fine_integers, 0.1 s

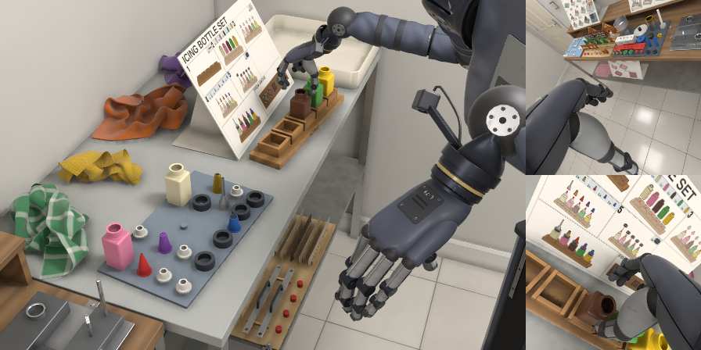R 130 -680 134, -3 -1 -100, 59 -81 -1, 62, tips 15 8 124, 23 85 125, 6 85 125, -10 41 63, -22 39 58. L 498 201 437, 0 0 -100, -100 0 0, 96, tips 15 12 123, 21 -106 124, 4 -106 125, -13 -107 122, -28 -104 102. Camera 856 610 997, -34 -71 -62, -90 44 0
12974,-67967,13395,-29852,-9760,435,6183,1462,806,12434,2344,8464,12549,601,8513,12542,-995,4110,6326,-2163,3888,5765,49794,20122,43682,-22215,22212,7,9600,1509,1200,12309,2107,-10566,12423,401,-10620,12530,-1251,-10690,12154,-2811,-10438,10221

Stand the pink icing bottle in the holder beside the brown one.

14989,-66966,17684,-29835,-9757,442,6235,1471,816,12437,2340,8478,12549,597,8535,12545,-995,4110,6526,-2164,3899,5817,49816,20136,43672,-22233,22200,3,9600,1509,1200,12309,2107,-10566,12423,401,-10620,12530,-1251,-10690,12154,-2811,-10438,10221
